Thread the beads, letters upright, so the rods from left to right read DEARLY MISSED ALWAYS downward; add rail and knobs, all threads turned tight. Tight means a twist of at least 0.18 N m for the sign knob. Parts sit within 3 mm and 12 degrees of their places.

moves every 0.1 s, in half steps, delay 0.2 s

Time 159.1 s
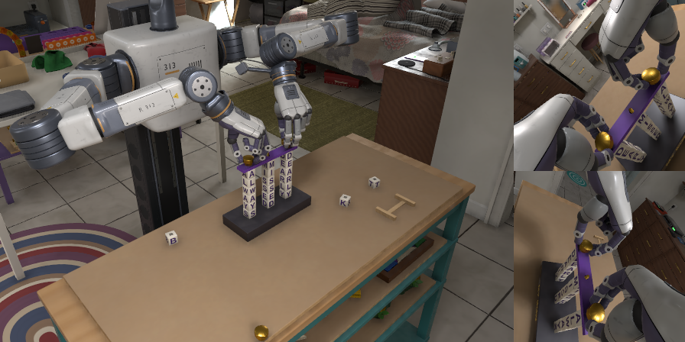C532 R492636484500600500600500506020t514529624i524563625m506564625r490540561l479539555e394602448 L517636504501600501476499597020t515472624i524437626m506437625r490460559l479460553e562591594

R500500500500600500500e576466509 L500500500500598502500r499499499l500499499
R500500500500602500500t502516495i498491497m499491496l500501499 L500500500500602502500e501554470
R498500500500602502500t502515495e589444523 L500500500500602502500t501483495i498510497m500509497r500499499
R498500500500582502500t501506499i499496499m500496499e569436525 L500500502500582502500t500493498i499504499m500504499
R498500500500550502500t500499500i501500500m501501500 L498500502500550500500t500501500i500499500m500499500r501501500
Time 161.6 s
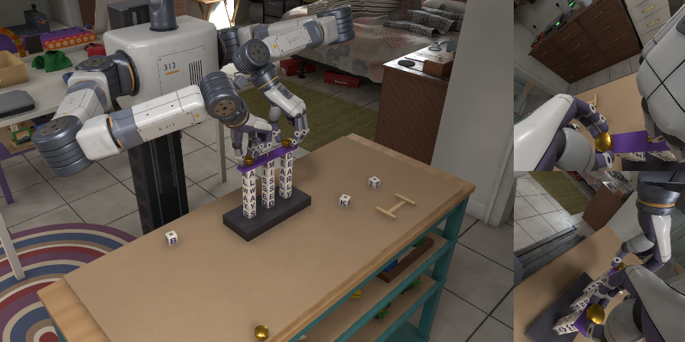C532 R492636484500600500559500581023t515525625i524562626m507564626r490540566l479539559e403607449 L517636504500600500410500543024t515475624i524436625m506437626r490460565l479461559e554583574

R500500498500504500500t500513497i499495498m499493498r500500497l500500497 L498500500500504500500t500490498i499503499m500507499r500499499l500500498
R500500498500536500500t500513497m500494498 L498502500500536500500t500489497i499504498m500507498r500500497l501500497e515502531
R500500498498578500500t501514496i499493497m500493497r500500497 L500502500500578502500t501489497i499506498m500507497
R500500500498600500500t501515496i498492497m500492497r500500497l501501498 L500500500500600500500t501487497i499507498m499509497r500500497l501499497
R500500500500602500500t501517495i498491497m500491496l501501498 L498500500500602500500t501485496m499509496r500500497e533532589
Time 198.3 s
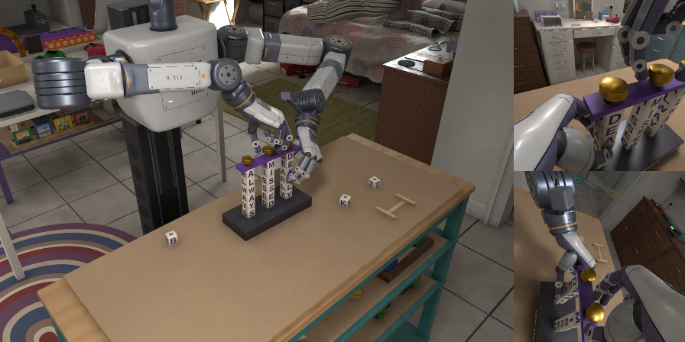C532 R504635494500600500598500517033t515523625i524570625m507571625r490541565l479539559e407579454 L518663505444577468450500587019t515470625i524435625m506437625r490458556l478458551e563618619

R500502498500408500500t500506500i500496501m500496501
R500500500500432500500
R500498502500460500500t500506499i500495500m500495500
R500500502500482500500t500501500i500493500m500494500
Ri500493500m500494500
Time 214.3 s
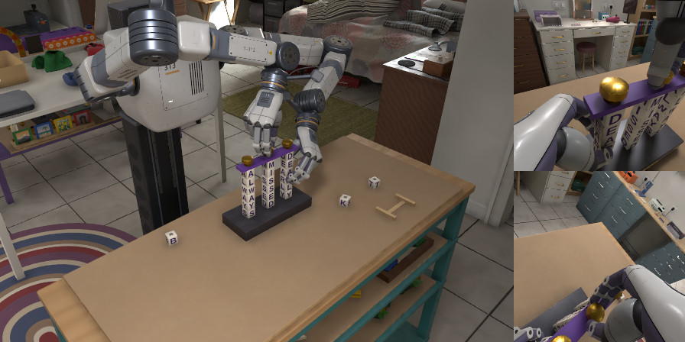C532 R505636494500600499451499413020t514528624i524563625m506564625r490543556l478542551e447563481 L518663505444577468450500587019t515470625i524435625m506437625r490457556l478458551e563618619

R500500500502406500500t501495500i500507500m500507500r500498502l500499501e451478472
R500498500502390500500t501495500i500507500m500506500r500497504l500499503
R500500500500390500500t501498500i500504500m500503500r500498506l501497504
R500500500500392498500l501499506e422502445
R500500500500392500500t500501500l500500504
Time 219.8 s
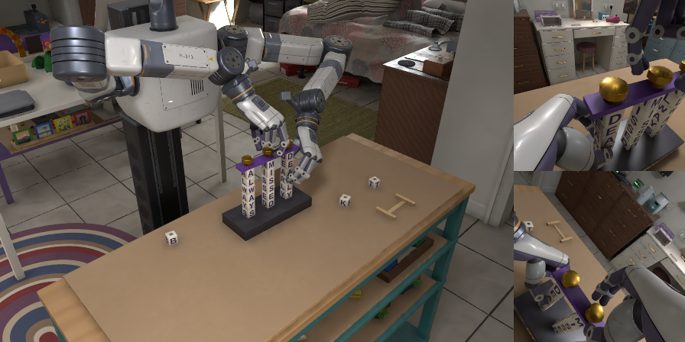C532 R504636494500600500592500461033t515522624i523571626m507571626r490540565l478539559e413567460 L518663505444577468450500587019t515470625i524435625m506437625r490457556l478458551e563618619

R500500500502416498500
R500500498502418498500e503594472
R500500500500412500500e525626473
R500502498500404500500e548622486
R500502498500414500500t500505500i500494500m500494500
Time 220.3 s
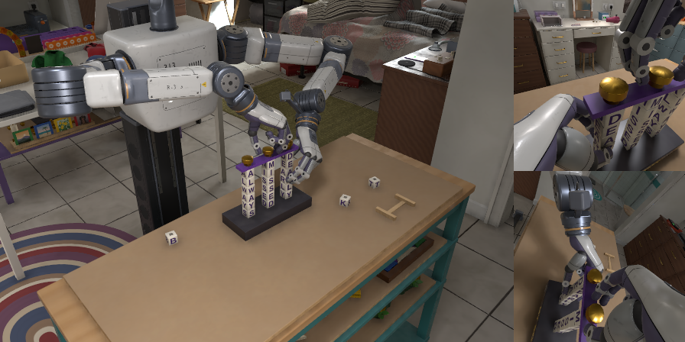C532 R505636494500600500593500536033t515522624i523571626m507570626r490540566l478539560e407584452 L518663505444577468450500587019t515470625i524435625m506437625r490457556l478458551e563618619

R500500502500438500500
R500500502500466500500t500505500i500494500m500494500
Rt500499500i500494500m500494500
Rt500499500i500494500m500494500
R500500500498500500500t500505499i500497499m500498499
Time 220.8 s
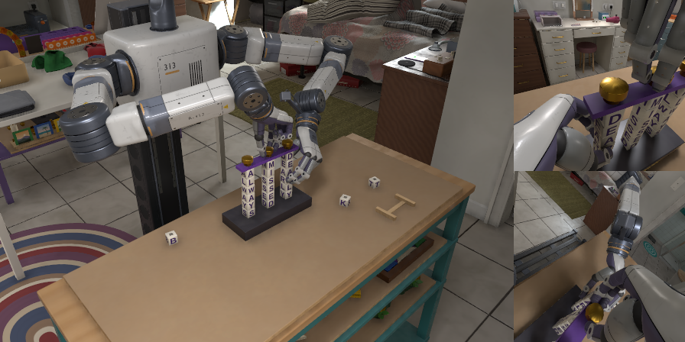C532 R505636494500600501555499583024t515526625i523565626m507565626r490540566l478539560e417602451 L518663505444577468450500587019t515470625i524435625m506437625r490457556l478458551e563618619

Rt501514497i499495498m499496497r500500498l501500498
R500502498498522500500t502522494i499492497m499493496r500500497
R500500498500562500500t502523493i498490497m499491496l501500497
R500500500500590500500t502522493i498489496m500490496r500500497e446446494
R500500500500594498500r500500497l501500497
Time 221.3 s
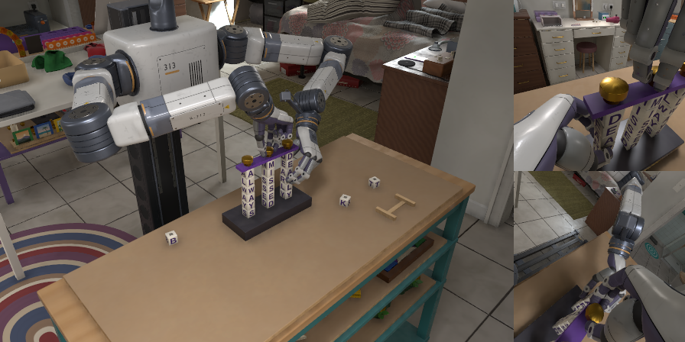C532 R505636494499600500558500581021t515527624i524563626m506563625r490540564l479539558e416601451 L518663505444577468450500587019t515470625i524435625m506437625r490457556l478458551e563618619

R500500500500590498500i498488496
R500500500502588500500r500500497l500500498e490442510
R500500500500590500500l500500498e509430518
R500500500500592500500
R500500500500598500500r500501498l500501498e549446528
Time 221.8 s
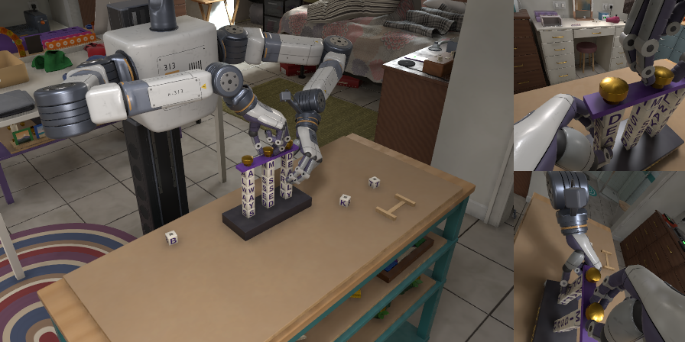C532 R505636494500600500599500517020t515528624i524563625m507563625r490540561l479539555e407587451 L518663505444577468450500587019t515470625i524435625m506437625r490457556l478458551e563618619

R502500500500604500500
R502500500500606500500
R502500500500610500500r499501498l500501499e592460551
R502500500500610500500
R502500500500612500500
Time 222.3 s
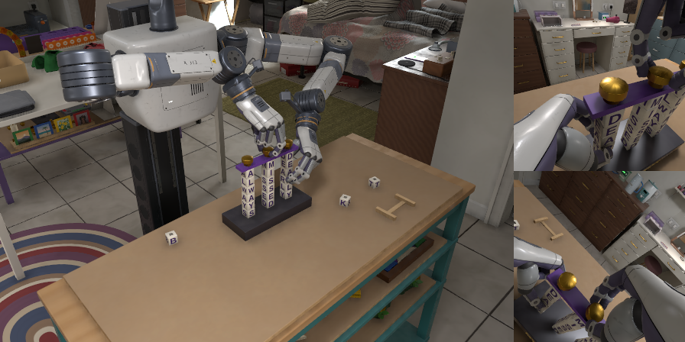C532 R504636494500600500576500435020t515528624i524563625m507563625r490541558l479540552e420574459 L518663505444577468450500587019t515470625i524435625m506437625r490457556l478458551e563618619

R500500500500612500500r500502499l500501499e586492555
R500500500500612502500e574478563
R500500502500610502500e563458578
R500500502502598502500t502514497i499494498m499494498e547454576
R500498500502570500500t500502500i500499500m500499500r500499500
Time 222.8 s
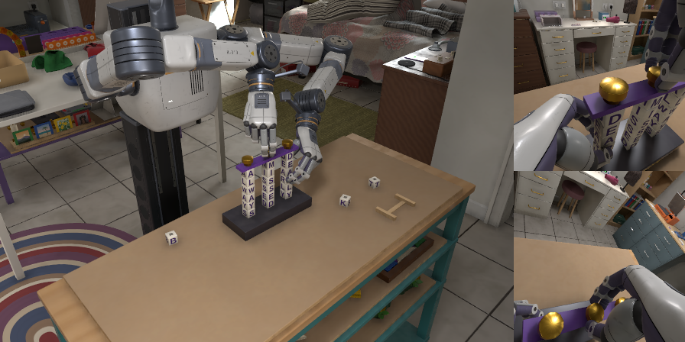C532 R504636494501600499488499401020t515528624i524562625m507562625r490542556l478542551e442568473 L518663505444577468450500587019t515470625i524435625m506437625r490457556l478458551e563618619

R500500500502524500500t500498500i500502500m500502500
R500500500500460500500t500496500i500504500m501504500e482488493
R500500500500414500500t501494500i500508500m500507500r500499502l500499501
R500500502500392500500m500507500r500499504l501497503e441480464
R500500500502390500500t500499500i500504500m500504500l500499504
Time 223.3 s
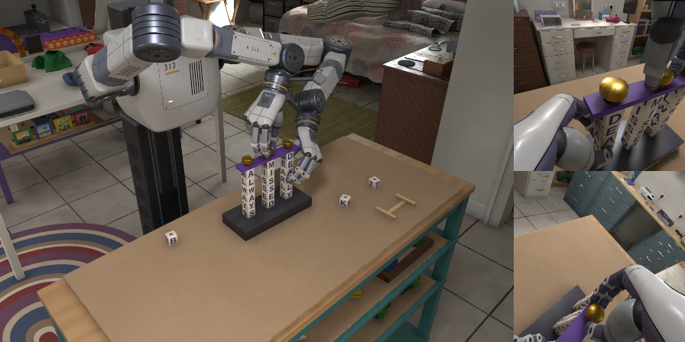C532 R504636494500600499452500412025t514525624i524565626m507565625r490542556l478542551e447562482 L518663505444577468450500587019t515470625i524435625m506437625r490457556l478458551e563618619

R500500500500390500500t500501500r500499506l501498504
R500500500500392500500l501499505e418510441
R500500502500392500500r500500504l501499504
R500500500502392500500r500500502e410532441
R500502500502390500500r500500502l500500502
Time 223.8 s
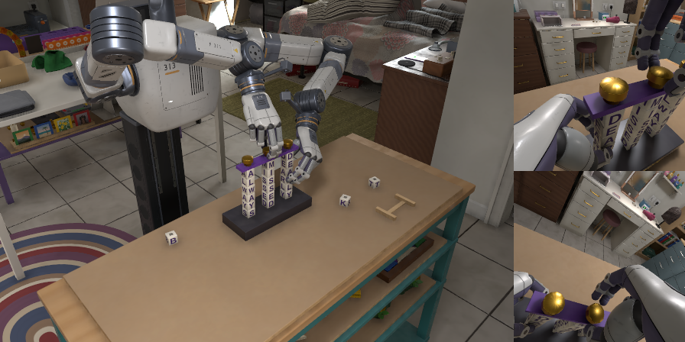C532 R505636494500600500546500411034t515522625i524571626m507571626r490540562l479539556e429560470 L518663505444577468450500587019t515470625i524435625m506437625r490457556l478458551e563618619

R500500498502394498500r500500502
R500500498502404498500e439548462
R500500498502412500500
R502500500500418500500
R502500500500420500500e495582470
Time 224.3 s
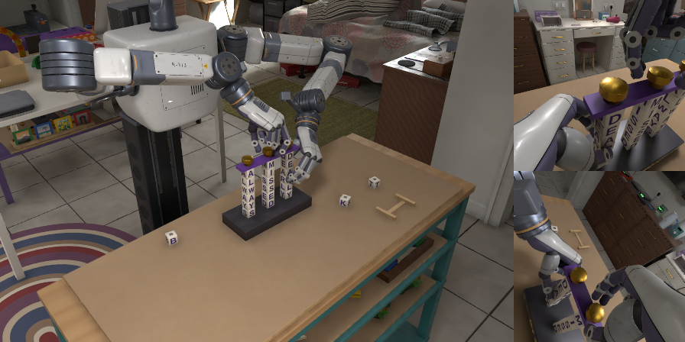C532 R504636494500600500599500484034t515522625i524571626m507571626r490540566l479539560e409571457 L518663505444577468450500587019t515470625i524435625m506437625r490457556l478458551e563618619

R502500500500416500500e509614468
R500502498502408500500e529624477
R500502498502404500500t500505500i500494500m500495500
R500502500500422500500t500506500
R500500502500450498500i500494500m500494500
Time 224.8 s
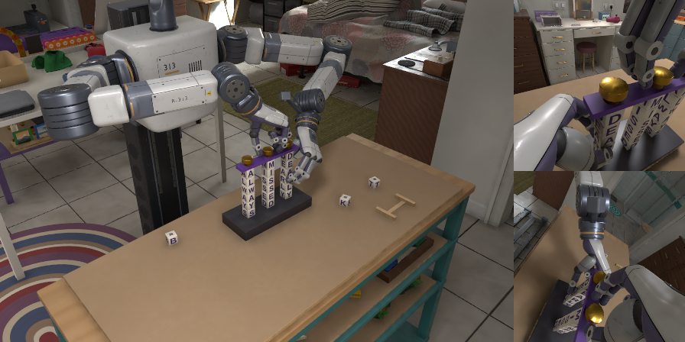C532 R505636494500600500583500556034t515522625i524571626m507571626r490540566l479539560e410593450 L518663505444577468450500587019t515470625i524435625m506437625r490457556l478458551e563618619

R500500502500476500500t500501500i500494500m500494500
Ri500494500m500494500
Rt500502499i500498499m499499499
Rt501511497i499497498m499497498r500500499l500500499
Rt501520495i498494498m499494497r500500497l501500497
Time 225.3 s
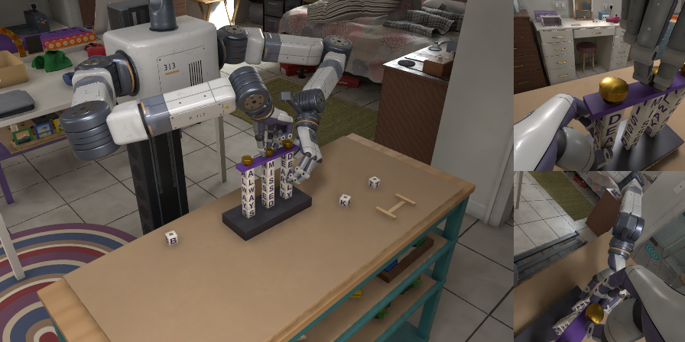C532 R505636494500600501554499584023t515525625i524563626m507563626r490540566l479539560e417600451 L518663505444577468450500587019t515470625i524435625m506437625r490457556l478458551e563618619

Rt502524493i498490497m500491496
R500498500500518500500r500500497
R500500500498558500500i498488496m500490496r500500497l501501497
R500500500498588500500e444446494
R500498500500594498500r500500497
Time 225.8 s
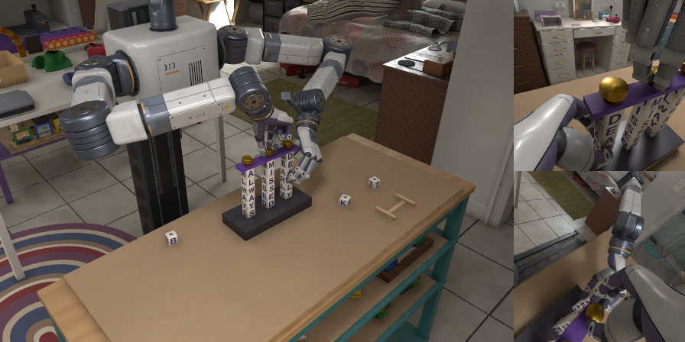C532 R505636494499600501558500582020t515528624i524563626m506563625r490540563l479539557e416600451 L518663505444577468450500587019t515470625i524435625m506437625r490457556l478458551e563618619

R500500500500590498500r500500497l500500498e468430507
R500500500500588500500
R500500500500588500500r500501497l500500498e509434520 Lt504478493i499511497m499511496
R500500500500592500500
R500500500500598500500e547442530
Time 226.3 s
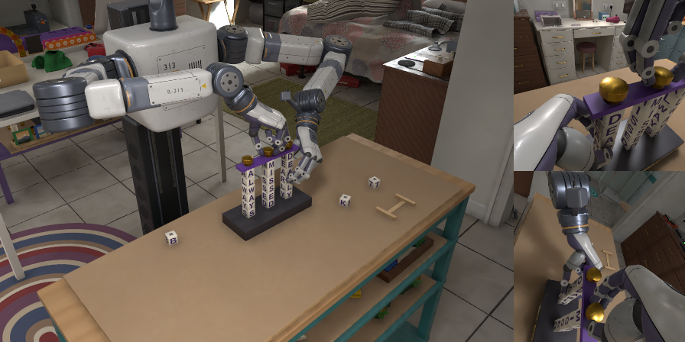C532 R505636494500600500598500518020t515528624i524563625m506563625r491540559l479540553e407585452 L518663505444577468450500587019t515470625i524435625m506437625r490457556l478458551e563618619

R502500500500604500500r499501499l500501499
R502500500500608500500e582452545
R502500500500610500500
R500500500500610500500i499489497r500501499l500501499e592468557
R500500500500612500500
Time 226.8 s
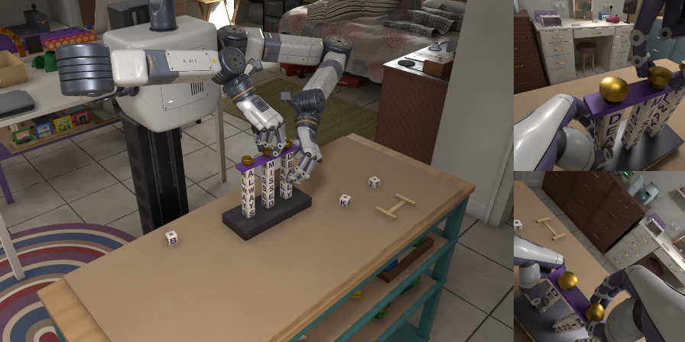C532 R504636494500600500577500436020t515528624i524563625m506563625r490542557l479540552e420571460 L518663505444577468450500587019t515470625i525435625m506437625r490457556l478458551e563618619

R500500500500612500500
R502500500500612502500e578500553
R500500500502610502500e566482564
R500500500500602502500t502515496i498493498m500494498e553468570
R500500502500574500500t501504499i500499499m500498499
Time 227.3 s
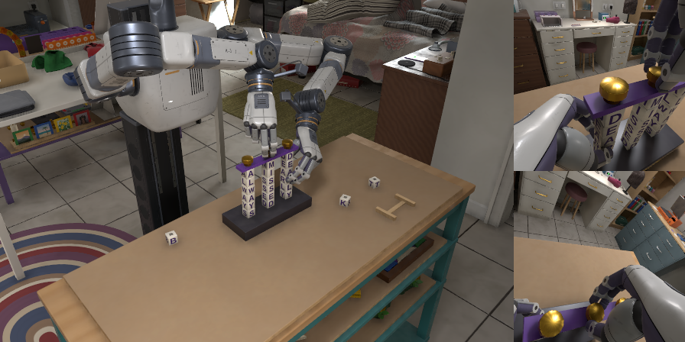C532 R504636494501600499491500400020t514528624i525562626m507563625r490542556l478541551e441567473 L518663505444577468450500587019t515470625i525435625m506437625r490457556l478458551e563618619

R500500500502530500500t500499500i500502500m500502500
R500500500504468500500t501496500i500503500m500503500e486488495
R500500500502418502500t501494500i500508500m500506500r500500501l500500501
R500498502500394500500t501494500i500507500m500507500r500500503l500499503
R500500500500390500500t501498500i499505500m500505500r500499504l501497504e432490454
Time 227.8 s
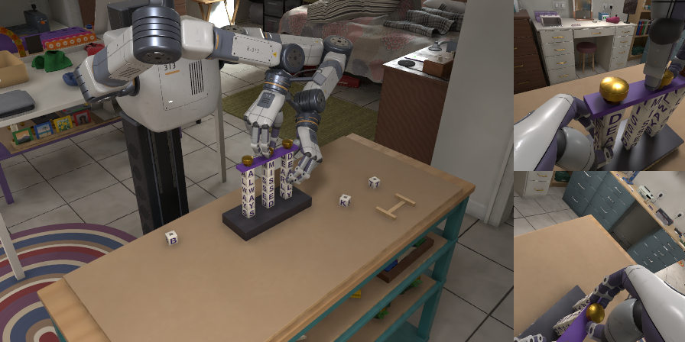C532 R505636494501600499451500413024t514526624i525564626m507565625r490542556l478541551e447563482 L518663505444577468450500587019t516470625i525435625m506437625r490457556l478458551e563618619

R500500500500390500500m500502500r500498507l501498505
R500500500500392500500r500500504l500499503 Lt502478493m500511495
R500500500502392500500t500501500r500500504l500500502e412522439
R500500500502392500500r500500502l500500502
R498500500500392500500e412540445
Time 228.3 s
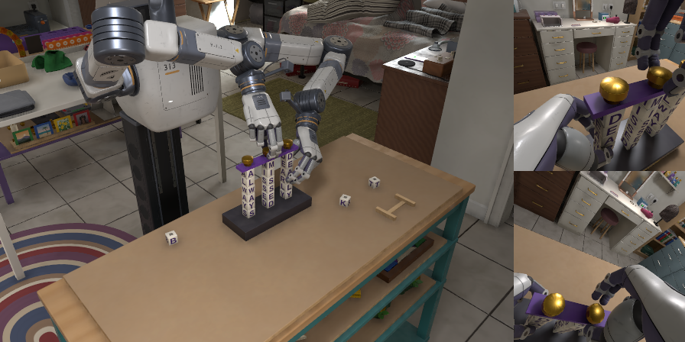C532 R505636494500600500544500410034t515522624i524571626m507572625r490541562l479539556e430561470 L518663505444577468450500587019t516470625i525435626m506437625r490457556l478458551e563618619

R498500500500394500500r500500502
R500500500502404500500r500500502l501500502
R502502500502412500500
R502502498502416500500r500499501
R502500500502418498500e489574472
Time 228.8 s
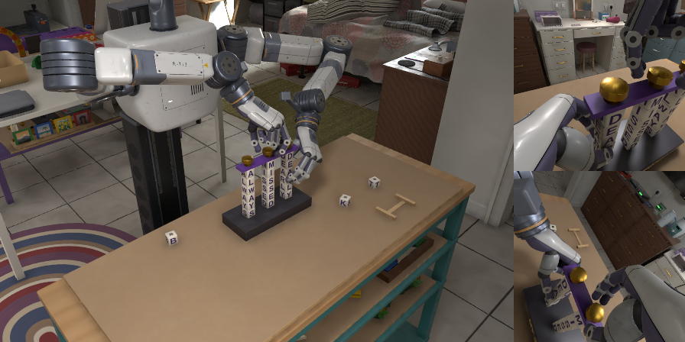C532 R504636494500600499599500483034t515522624i524571626m507571625r490541565l479539558e410571457 L518663505444577468450500587019t515470625i525435625m506437625r490457556l478458551e563618619

R502500500502418498500e511602474
R500502498500410500500e529618479
R498502498500404500500t500504500i500496500m500496500
R500500500500420500500t500505500i500494500m500495500
R500500502500446500500t500505500m500495500
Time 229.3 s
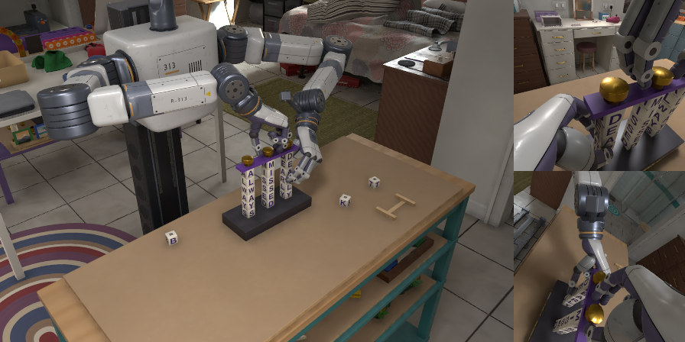C532 R505636494500600500584500554034t515522624i524571626m507571625r490540566l479539560e409593450 L518663505444577468450500587019t515470625i525435625m506437625r490457556l478458551e563618619

R500500502500474500500t500502500i500494500m500495500
Rt500499500i500494500m500495500
Ri500496500m500495500
Ri500500499m500494500
Rt500509498i499496498m499498498r500500499
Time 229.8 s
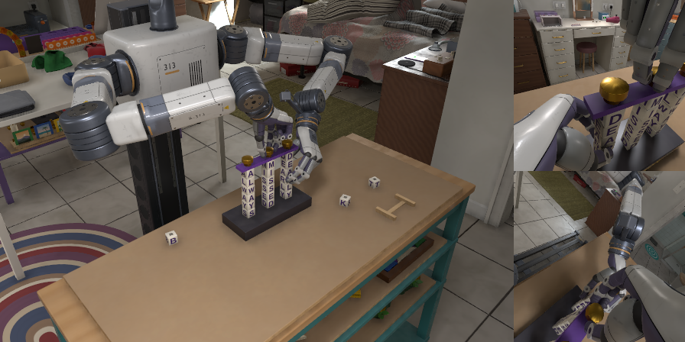C532 R505636494500600501554499584024t515525625i524564626m507564625r490540566l479539560e417600451 L518663505444577468450500587019t515470625i525435625m506437625r490457556l478458551e563618619

Rt501518495i499492497m499495497r500500497l500500498
Rt501519495i499491498m499495497
R500500500500502500500m500493497r500500497l501500497
R500500500500534500500t502519495i498489497m500492497r500500497l501501497
R500500500498576500500t502520494m500491496r500500497e452458494
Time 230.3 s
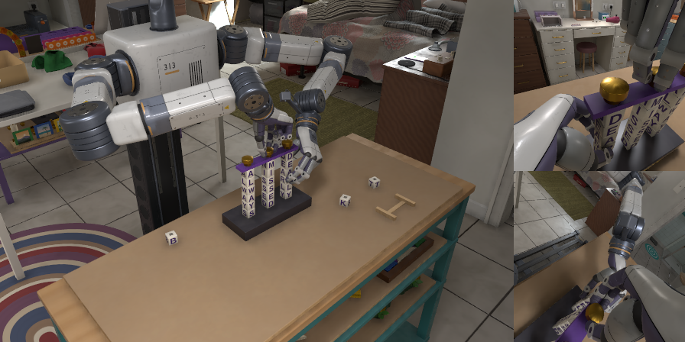C532 R505636494500600501554499584021t515527624i524563625m506563625r490540564l479539558e417600451 L518663505444577468450500587019t515470625i525435625m506437625r490457556l478458551e563618619

R500500500498596500500r500500497l500500498e448434498
R500500500500594500500t503522493i498488496m499491496r500500497l500500498
R500500500502584498500t502516495i498491497m500493497r500500498
R500500500500562498500t501505499i500498499m500498499r500500501l500501500
R500498500500532500500t500499500i500502500m500501500l500500501
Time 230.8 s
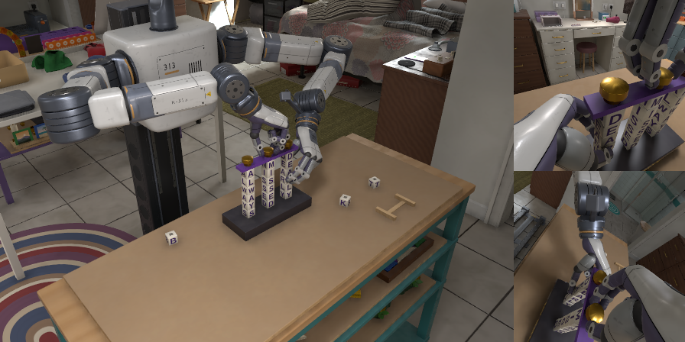C532 R505636494500600500592500540020t515527624i524562625m506562625r491540560l479539554e408590451 L518663505444577468450500587019t515470625i525435625m506437625r490457556l478458551e563618619

R500500500500482502500t500497500i500503500m500503500
R500500500500438500500t500495500i500506500m500506500r500500501l501500501
R500500500500412500500t501495500i500508500m500508500r500500502l500500502e524586489
R500500500500402500500t501498500i500506500m500505500r499501503e546610494
R500502500502408500500t501506500i499495500m500496500r499501505l500499504
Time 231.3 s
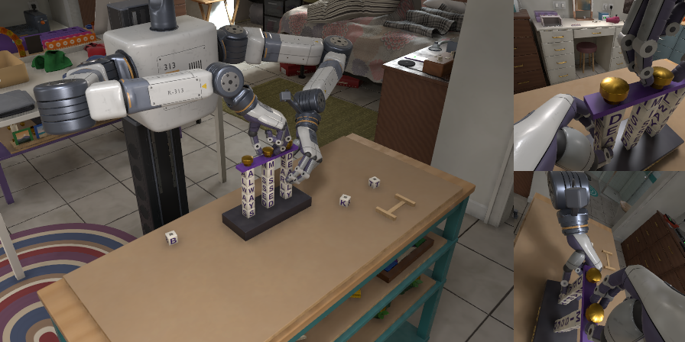C532 R505636494500600500595500532027t514524624i524566625m506566625r491540561l479540555e407589451 L518663505444577468450500587019t515470625i525435625m506437625r490457556l478458551e563618619

R502500500502434500500t500506500i499495500m500496500
R500498502500464500500t500506500i500494500m500496500r500500502
R498500502498484500500t499500500i500494500m500495500
R500500500
R502500500500500500500t500499500i500494500m500495500
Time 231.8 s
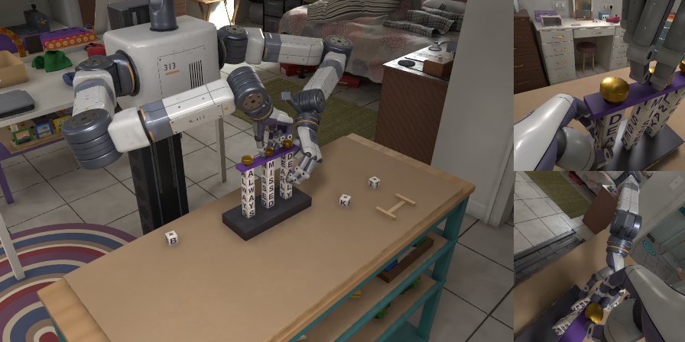C532 R505636494500600501556499583026t515526624i524566625m506567625r490540566l479539559e417605451 L518663505444577468450500587019t515470625i525435625m506437625r490457556l478458551e563618619

Rt501509498i499496499m500498499
Rt502521495i498492497m500494497r500500497l500501498
R498500498500516500500t503530490i498488495m499490495l501500497
R500500498500554500500t502529490i498486495m499489495r500500497
R500500500498584500500t503529489i498484494m499487494r500500497l501501498
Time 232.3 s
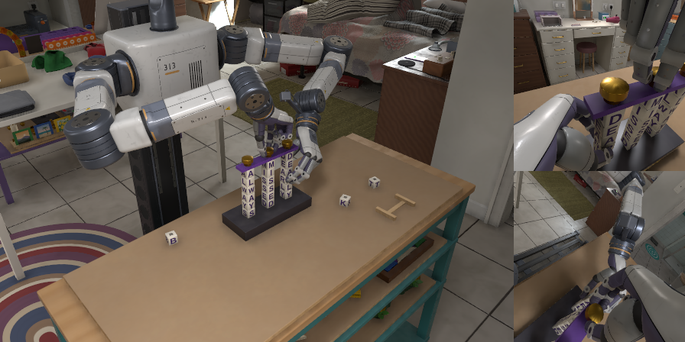C532 R505636494500600501555500584021t515527624i524562626m506563625r490540565l479539558e418605451 L518663505444577468450500587019t515470625i525435625m506437625r490457556l478458551e563618619

R500500500500592500500t503528490r500500497l501500498
R502500500500586498500t504528490l500500498
R502500500500578500500r500500497l500500498
R500500500500572500500
R500500500500566500500t505528490m500488495r500501497l500501498
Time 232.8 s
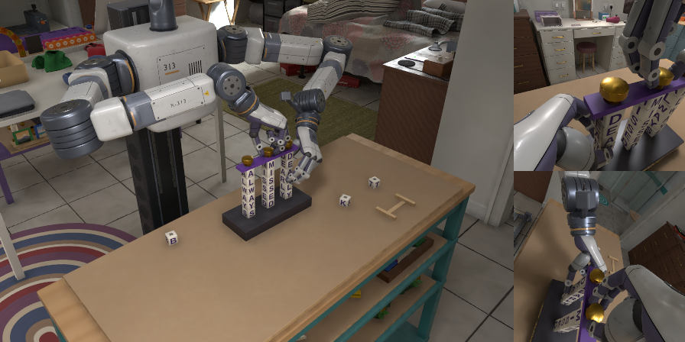C532 R505636494500600500596500529019t514528624i525561625m506562625r490540561l479539555e409599450 L518663505444577468450500587019t515470625i525435625m506437625r490457556l478458551e563618619

R500500500500560500500
R500500500500556500500
R500500500500552500500t506528490r500501498l500501499e528474511
R502500500500548500500
R500500500500546500500
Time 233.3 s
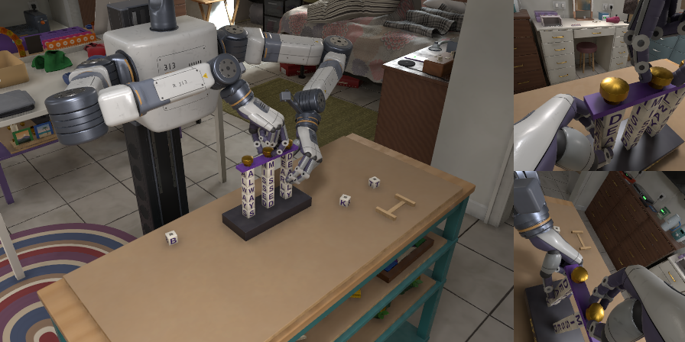C532 R504636494500600500598500479019t513528624i525561625m506562625r490541558l479540552e412592451 L518663505444577468450500587019t515470625i525435625m506437625r490457556l478458551e563618619

R500500500500544500500t507529489i496485494r499502499l500501499
R500500500500542500500
R502500500500540500500
R500500500500538500500
R500498500500536500500
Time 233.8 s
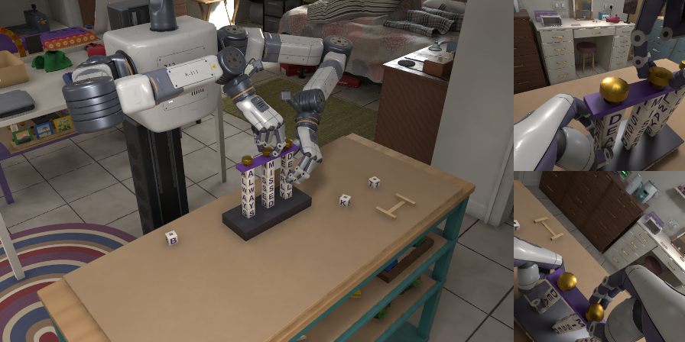C532 R504636494501600500579500439019t514528624i525561625m506562625r490543556l478542551e420588454 L518663505444577468450500587019t515470625i525435625m506437625r490457556l478458551e563618619

R500500500500536500500e533484517
R500500500500538500500
R500498500500536500500t510529489
R500500500500536500500
R500500500500530500500
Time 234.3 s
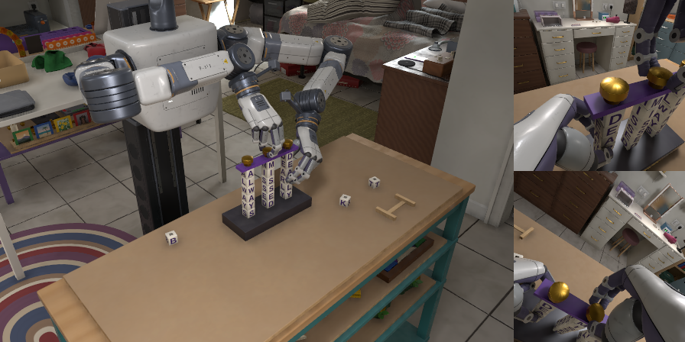C532 R505636494501600500556500417018t511529624i525561625m506563625r490543556l478542551e428585458 L518663505444577468450500587019t515470625i525435625m506437625r490457556l478458551e563618619

R500498500500518500500
Rt513529489i496485494m499486494
hold
hold
R500500500500514500500e508478512
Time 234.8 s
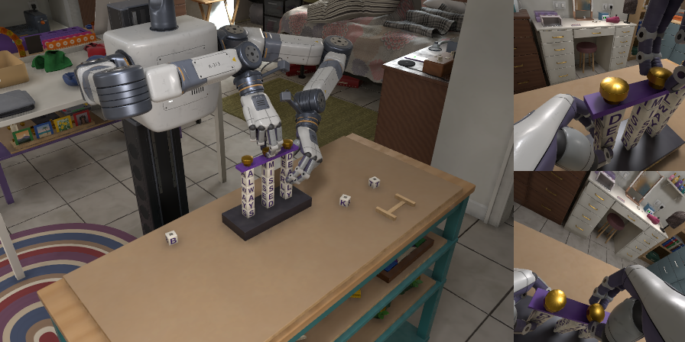C532 R505636494501600500541500409018t511529624i524561625m507563625r490543556l478542551e433584460 L518663505444577468450500587019t515470625i525435625m506437625r490457556l478458551e563618619

R500500500500528500500e517464521
R500498500500536502500t515529489e523456529
R500498500500534502500e521462527
R500500500500522500500
hold
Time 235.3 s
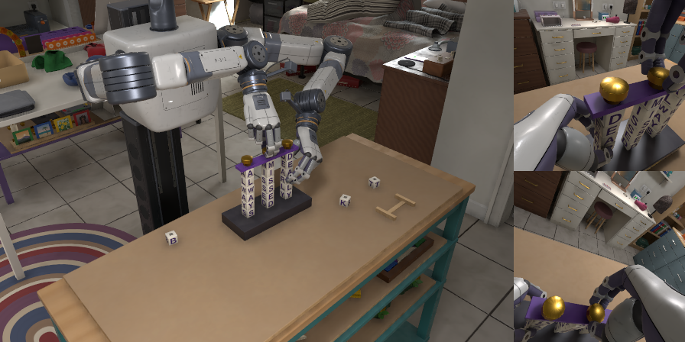C532 R505636494500600500525500403019t511528624i524561625m506563625r490543556l478542551e435578464 L518663505444577468450500587019t515470625i525435626m506437625r490457556l478458551e563618619

Rt516530488
hold
R500498500498504500500e502490506
R500498500498516500500e509478516
R500500498500530500500t517530488e515472523
R500498498500536500500
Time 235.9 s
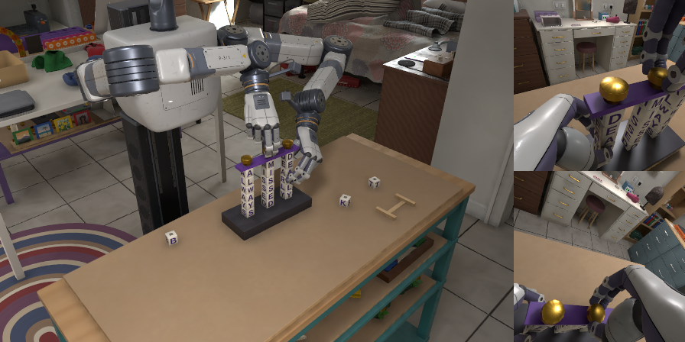C532 R505636494501600500519500402019t511528624i524561625m506563625r490543556l478542551e437575466 L518663505444577468450500587019t515469625i525435626m506436625r490457556l478458551e563618619

R500498500500534500500e519480523
R500500498500524500500
hold
hold
R498498500500516500500
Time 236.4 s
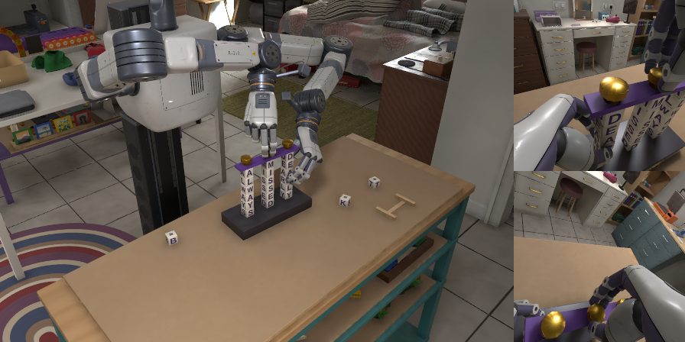C532 R505636494501600500495500400019t511528624i524560625m507563625r490543556l478542551e441570471 L518663505444577468451500587019t515469625i525435626m506436625r490457556l478458551e563618619

R498498500500530500500e515486521
R500500500500536500500e517476529
R500498500500534500500 Lt504479493i498512496
R498498500500524500500t519530488m498484493
hold
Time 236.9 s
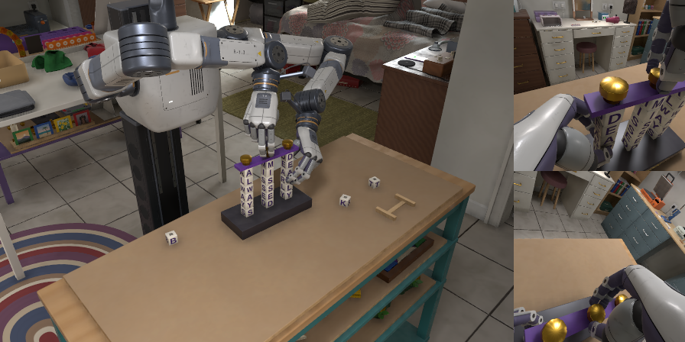C532 R505636494501600500480500402018t510528624i524560625m507564625r490543556l478542551e443568475 L518663505444577468451500587019t515469625i525434626m506436625r490457556l478458551e563618619

hold
hold
hold
R500498498t513523493i497489496m501489495 Lt503484495i498509497m499510496
Rt506508499i499496499m500496499 Lt501495499i499503499m500503499
Rt500499500i500501500m500501500 Lt500501500i500499500m500499500
